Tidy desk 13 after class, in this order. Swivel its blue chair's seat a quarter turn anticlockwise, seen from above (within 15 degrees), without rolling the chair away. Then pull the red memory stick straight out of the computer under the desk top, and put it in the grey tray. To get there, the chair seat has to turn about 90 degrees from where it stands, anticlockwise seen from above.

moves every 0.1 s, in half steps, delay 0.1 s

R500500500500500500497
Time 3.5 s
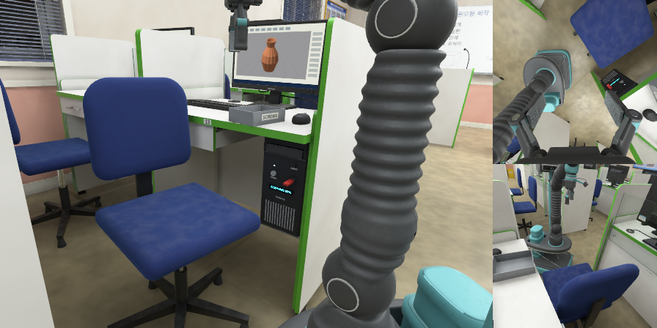C518 R493488419500600500485500599096e551479360

R496506499500502500500
R490514498500506500488
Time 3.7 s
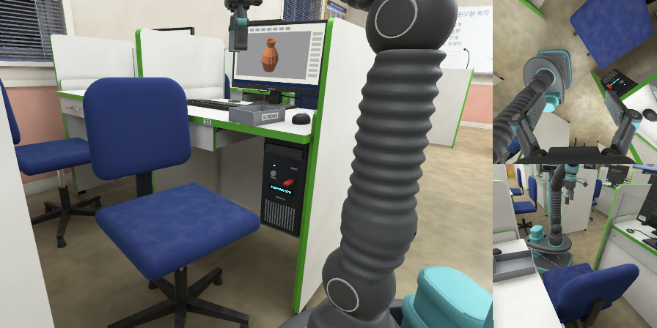C518 R493489419500600500485500599096e551479360

R479530497500512500500
R465550495500520500475
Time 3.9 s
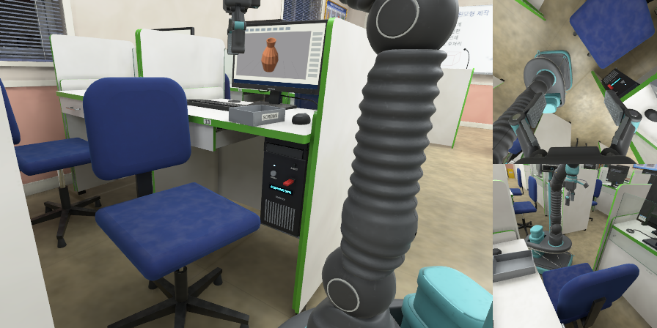C518 R491491419500600500489500599085e552479360

R452568491500528500500
R442580490500534500487
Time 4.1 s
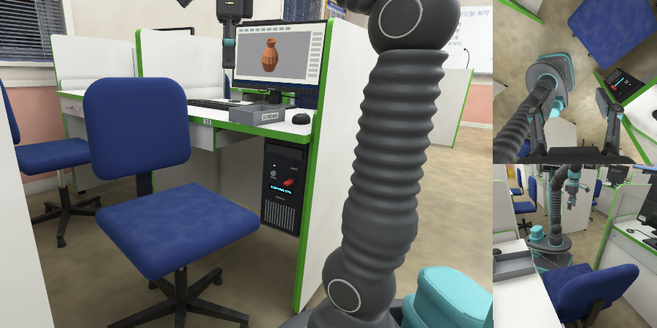C518 R486499418501600500499500600070e552479360

R438588489500536502500
R436590489500536502482
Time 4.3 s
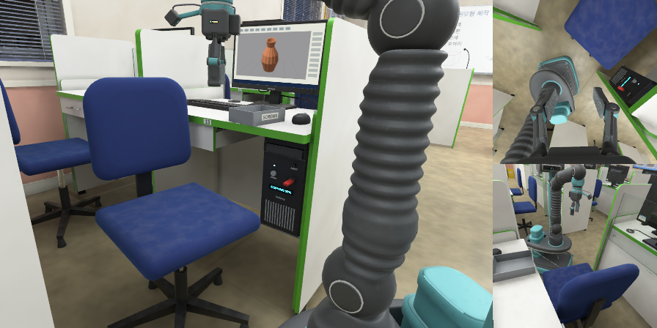C518 R479508417501600500512500599057e551479361

R438590489500536502500
R438590489500536500482
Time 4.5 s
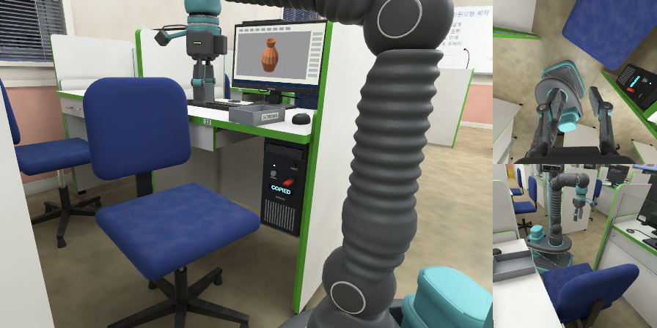C518 R472518416500600500526500597045e550479362

R438590489500536500500
R438590491500536502482
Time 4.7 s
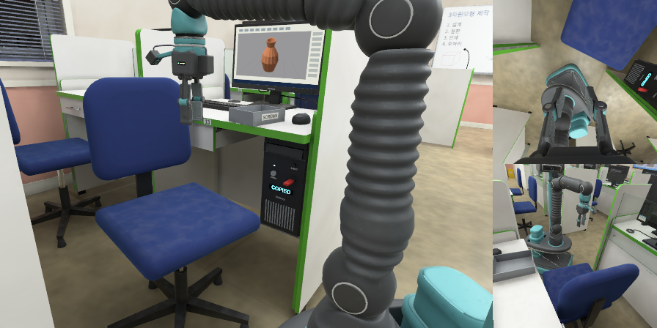C518 R465527414501600500538499592032e546479364

R440590491500538502500
R440590489498538502484
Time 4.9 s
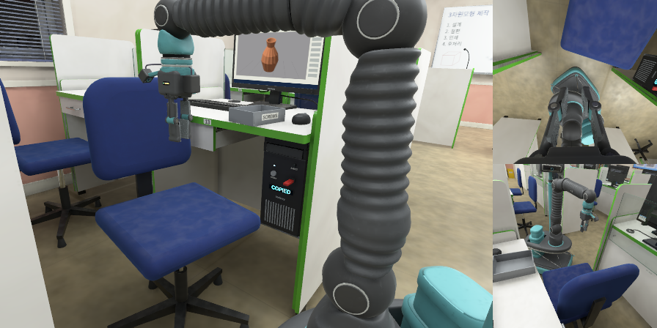C518 R459537413501600500551499586019e543480366

R438592491500536502500
R440592491500536502489
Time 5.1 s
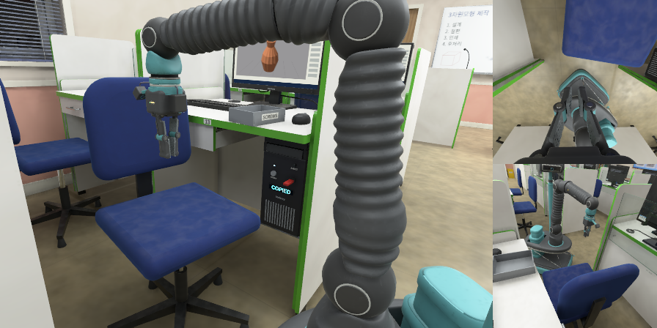C518 R454544413501600500559500580005e540480367

R442594492500538502500
R444594492500538502500
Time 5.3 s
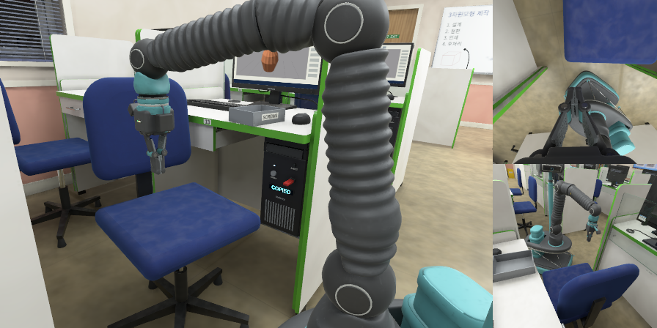C518 R446557411501600500572499569000e532481370

R444594492500538502500
R444594492500538500500
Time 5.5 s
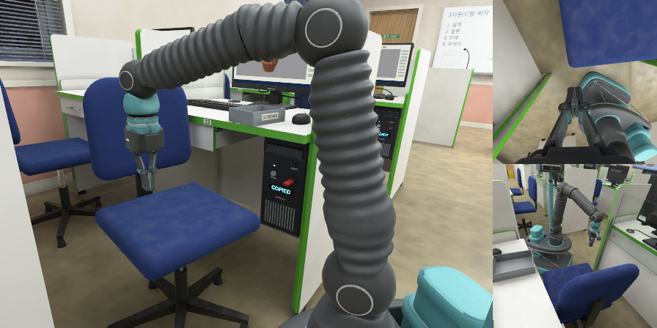C518 R440567410500600500581499558000e525483372

R445596494500536500500
R447596494500536502500
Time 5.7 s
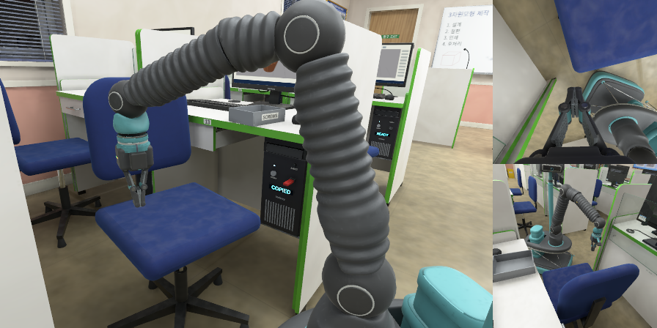C518 R436575410501600500587499549000e521484374

R451596495500538502500
R453598495500538502500
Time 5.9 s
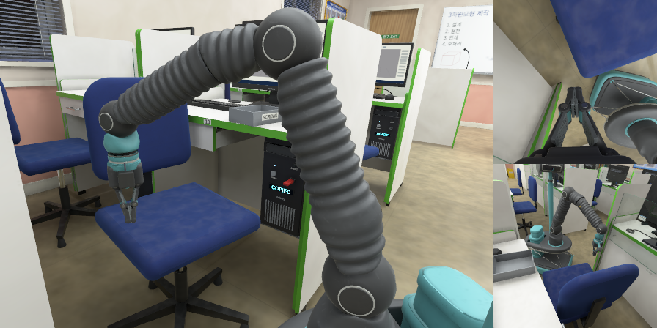C518 R429588409501600500594499534000e510489377

R455600497500538502500
R460600500500538502500
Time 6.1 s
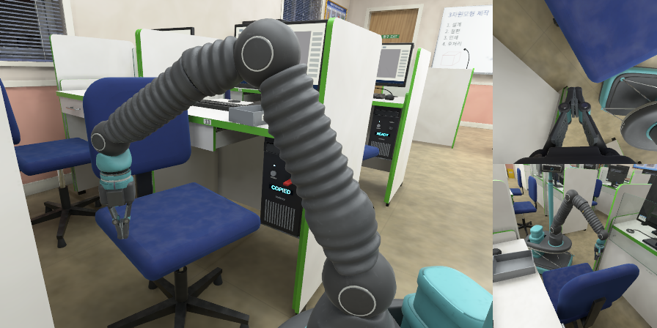C518 R424599408501600500598499520000e502493379

R468598501500536502500
R476590502500532502500
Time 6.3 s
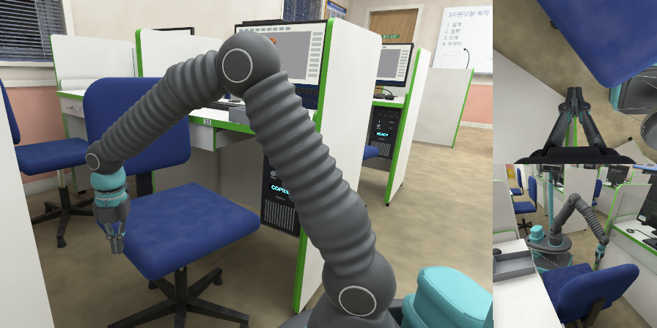C518 R421609409501600500600499507000e495497381

R484576502500528502500
R493562505500522500500
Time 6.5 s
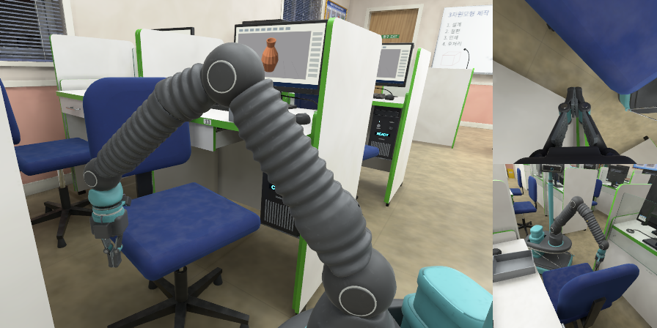C518 R419618409500600500600500496000e491501383

R499544504500516500500
R501528504500510502500
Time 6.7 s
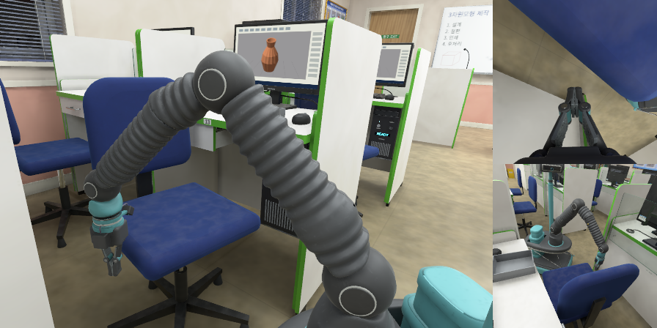C518 R418623409501600500599499490000e488504384

R502512502
hold
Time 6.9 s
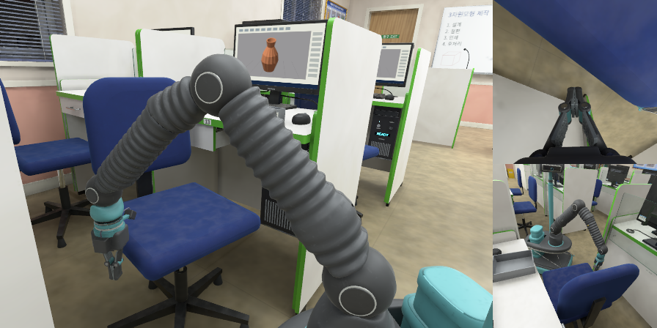C518 R419625410500600500599500488000e487504384

R500500500500500500500
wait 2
R504500499
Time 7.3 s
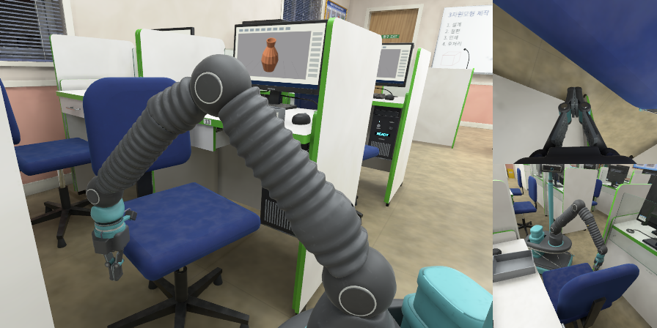C518 R419625410500600500599500488000e487504384

R512500500
R526498500500502500500
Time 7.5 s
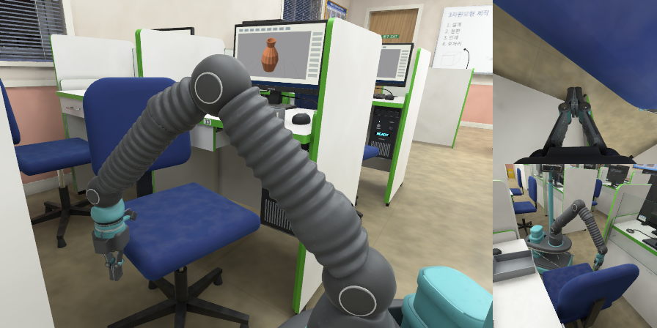C518 R419625409500600500599500488000e488503384

R540498500500506500500
R559500501500508500500
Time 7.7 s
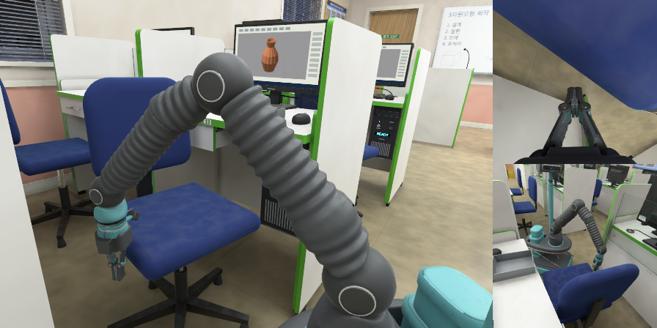C518 R423625409500600500599500487000e490502384

R575500503500508500500
R587498501500508500500
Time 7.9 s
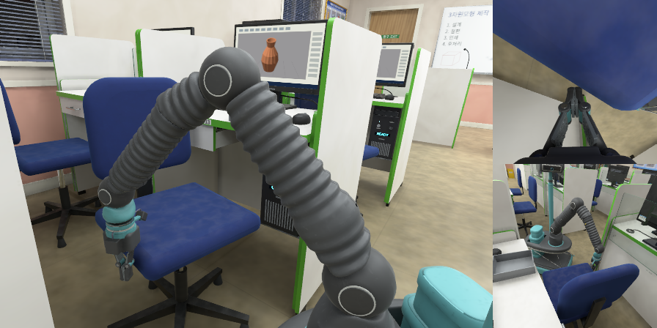C518 R429625410500600500599500483000e495499384

R595498502500510498500
R596498508498512500500
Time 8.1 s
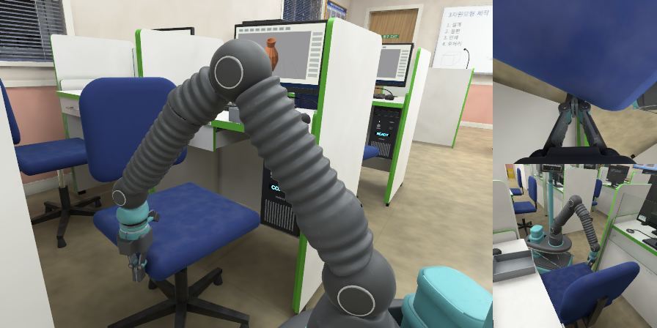C518 R439625409500600501598500480000e500495383

R595498514498512500500
R594498520500512500500
